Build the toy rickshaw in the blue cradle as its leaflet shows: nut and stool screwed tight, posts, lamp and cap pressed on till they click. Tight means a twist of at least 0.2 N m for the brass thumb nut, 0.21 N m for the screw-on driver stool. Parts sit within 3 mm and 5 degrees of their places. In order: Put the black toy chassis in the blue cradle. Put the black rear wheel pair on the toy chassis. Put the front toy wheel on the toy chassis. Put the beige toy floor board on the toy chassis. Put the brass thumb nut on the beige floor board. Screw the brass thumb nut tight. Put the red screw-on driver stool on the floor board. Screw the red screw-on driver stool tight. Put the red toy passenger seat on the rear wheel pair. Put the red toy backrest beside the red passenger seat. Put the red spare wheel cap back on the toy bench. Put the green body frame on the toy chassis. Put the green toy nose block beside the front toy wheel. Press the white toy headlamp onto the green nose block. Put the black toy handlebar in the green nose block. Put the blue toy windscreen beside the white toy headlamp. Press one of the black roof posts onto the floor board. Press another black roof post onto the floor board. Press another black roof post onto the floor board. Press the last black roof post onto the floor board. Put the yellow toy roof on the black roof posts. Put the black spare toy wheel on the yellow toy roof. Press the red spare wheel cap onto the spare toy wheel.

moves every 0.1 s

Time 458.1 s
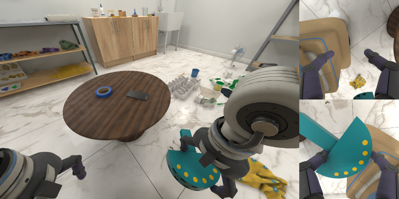C542 R531579269500600500551500414080t500451646i500548646e579484271 L458574255500600500498500600065t500541646i500459646e401497266 E493541

B491426518
B491428518
B491432517
B491433516
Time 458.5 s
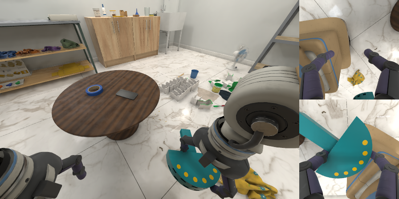C542 R531579269500600500551500414080t500451646i500548646e579484271 L458574255500600500498500600065t500541646i500459646e402497266 E493541

B492436515
B493441514
B493444514
R499498499 B493447513
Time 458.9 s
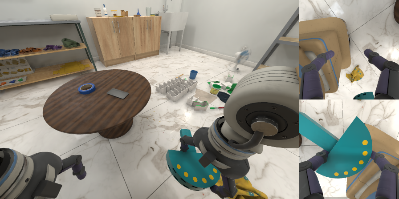C542 R531579269500600500551500414080t500451646i500548646e580484271 L458574255500600500498500600065t500541646i500459646e402497265 E493541

B493449512
B494454511
B494458510
B495462509
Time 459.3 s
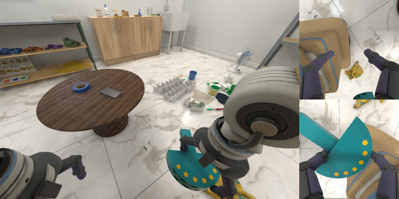C542 R530579269500600500551500414080t500451646i500548646e580484271 L458574255500600500498500600065t500541646i500459646e403497265 E493541

B495466508
B496470508
B497475507
B497479505
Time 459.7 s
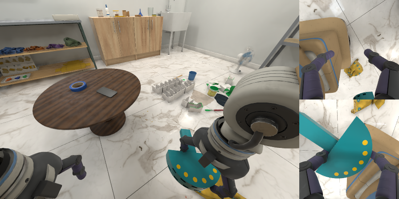C542 R530579269500600500551500414080t500451646i500548646e581484271 L458574255500600500498500600065t500541646i500459646e404497265 E493541

B497483504
B498489503
B499493502
hold
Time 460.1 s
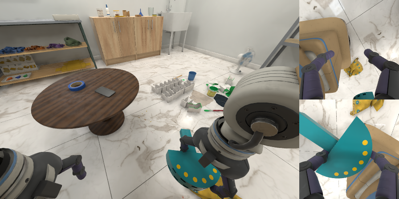C542 R530579269500600500551500414080t500451646i500548646e582484271 L458574255500600500498500600065t500541646i500459646e405497265 E493541

B501500503
B501501509
B501501515
B502502521
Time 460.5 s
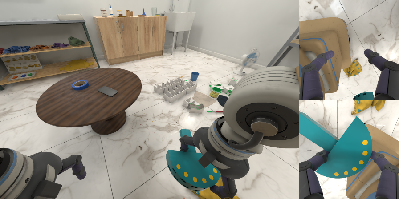C542 R530579269500600500551500414080t500451646i500548646e583484271 L458574255500600500498500600065t500541646i500459646e405497266 E493541

B503502527
B503502532
B503503538
B504504543
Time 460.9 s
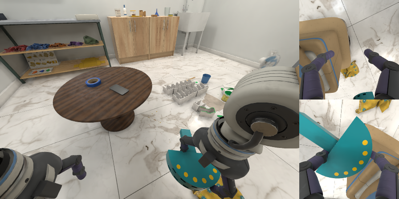C542 R530579269500600500551500414080t500451646i500548646e583484270 L458574255500600500498500600065t500541646i500459646e406497266 E493541

B504504548
B505504554
B505504558
B505504563
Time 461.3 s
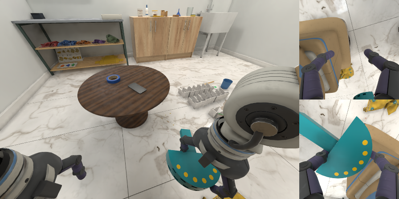C542 R530579269500600500551500414080t500451646i500548646e584484269 L458574255500600500498500600065t500541646i500459646e407497267 E493541

B505505568
B506505570
B507505575
B507505577
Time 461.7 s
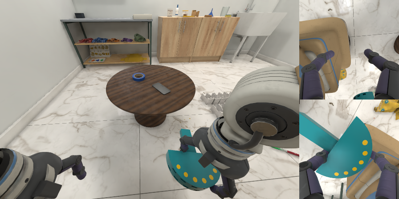C542 R531579269500600500551500414080t500451646i500548646e584484269 L458574255500600500498500600065t500541646i500459646e407497267 E493541

B507506580
B507506584
B507506585
B507507587
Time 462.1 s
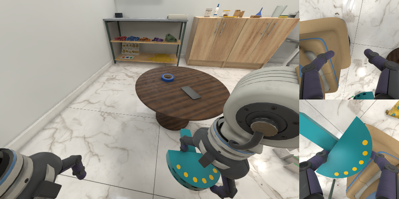C542 R530579269500600500551500414080t500451646i500548646e585484268 L458574255500600500498500600065t500541646i500459646e407497267 E493541

B507507588
B507507590
B508507593
B508507592
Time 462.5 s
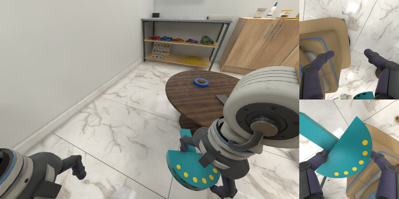C542 R530579269500600500551500414080t500451646i500548646e585484268 L458574255500600500498500600065t500541646i500459646e408497268 E493541

B508506593
B507506590
B507506589
B507507588
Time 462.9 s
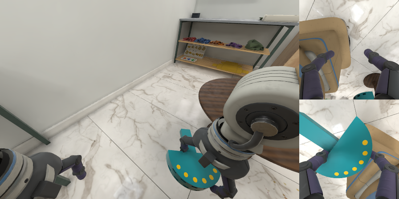C542 R531579269500600500551500414080t500451646i500548646e585484268 L458574255500600500498500600065t500541646i500459646e407497267 E493541

B508507586
B507506584
B507506585
B507506580
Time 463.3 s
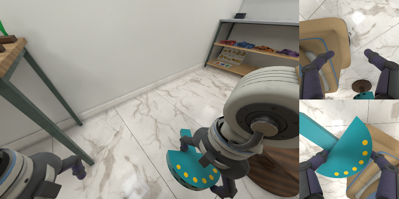C542 R531579269500600500551500414080t500451646i500548646e585484268 L458574255500600500498500600065t500541646i500459646e407497267 E493541

B507505577
B506505573
B506505570
B506505567
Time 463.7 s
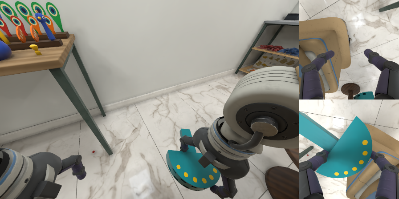C542 R531579269500600500551500414080t500451646i500548646e584484269 L458574255500600500498500600065t500541646i500459646e407497267 E493541

B505505563
B504504557
B504504553
B504503548
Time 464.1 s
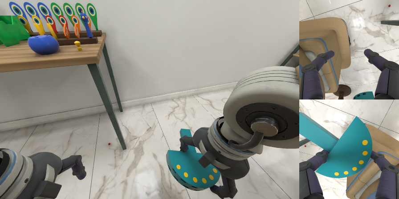C542 R531579269500600500551500414080t500451646i500548646e584484270 L458574255500600500498500600065t500541646i500459646e406497266 E493541

B504503542
B504502537
B503502532
B502502526
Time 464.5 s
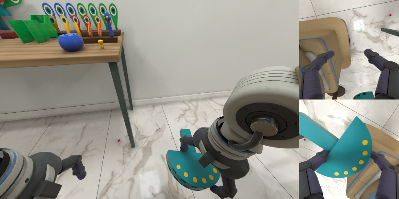C542 R531579269500600500551500414080t500451646i500548646e583484270 L458574255500600500498500600065t500541646i500459646e406497266 E493541

B502502520
B501501514
B500500508
hold
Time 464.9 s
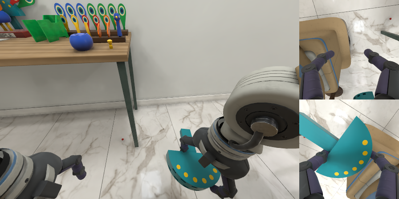C542 R531579269500600500551500414080t500451646i500548646e582484271 L458574255500600500498500600065t500541646i500459646e405497265 E493541

hold
hold
L498505504t500495500i500505500e496496495
L495513509t500489500i500511500e494494492
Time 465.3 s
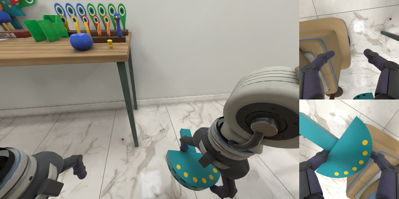C542 R531579269500600500551500414080t500451646i500548646e582484271 L458575256500600500498500600061t500539646i500461647e404496264 E493541

L492525516t500488500i500512500e495495493
L489535519t500488500i500512500e496508504
L487544520t500495499i500506499e496524517
L486549518t500484495i500523493e495535524
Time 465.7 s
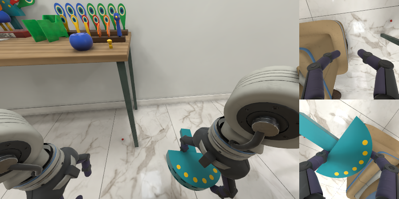C542 R531579269500600500551500414080t500451646i500548646e582484271 L453591264500600499498501600036t500526646i500474646e403499265 E493541

L485552516t500494499i500507499
L485552515501499500500t500484495i500522493
L485551514502496500500t500506503i500492504
L485551515502492500500
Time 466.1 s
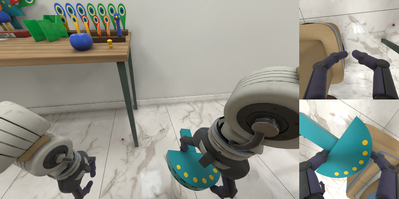C542 R531579269500600501551500414080t500451646i500548646e582484271 L447613270500600499495501600015t500517644i500486644e401517274 E493541

L484550515502485500500
L482551515501478500500e488543503
L481551514501473500500e487540499
L481550514501471500500
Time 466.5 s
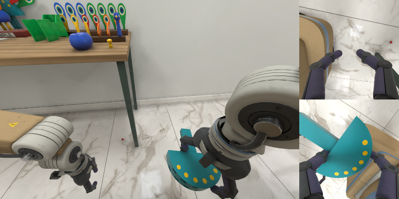C542 R531579269500600501551500414080t500451646i500548646e582484271 L440634277500600499464501593031t500524646i500477647e396534276 E493541

L480551514501470500500
L481550514502471500500
L480551515502470501500
L480550515501471501500
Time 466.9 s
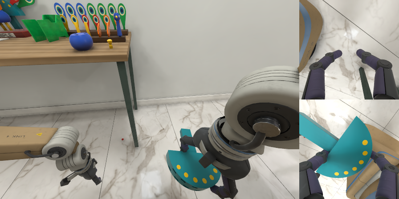C542 R531579269500600501551500414080t500451646i500548646e582484271 L433655283499600499429500571031t500524646i500477647e392550273 E493541

L481550514501471500500e501535492
L483551513501473500500e504534492
L487551511502479500500e510536493
L490554507502485500500e515539493
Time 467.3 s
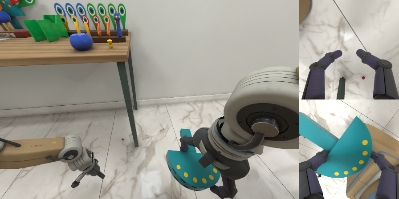C542 R531579269500600500551500414080t500451646i500548646e582484271 L426677288499600499410500544031t500524646i500477647e394564270 E493541

L495552504501491500500e520537493
L499548501
L501536500
L501525499e514524491
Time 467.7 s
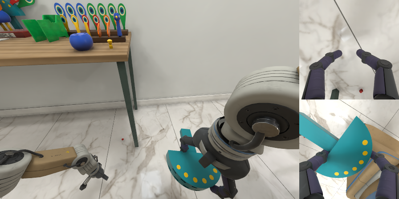C542 R531579269500600500551500414080t500451646i500548646e582484271 L425695289499600499408500539031t500524646i500477647e402578268 E493541

L501512500
hold
hold
L501498499501500500500
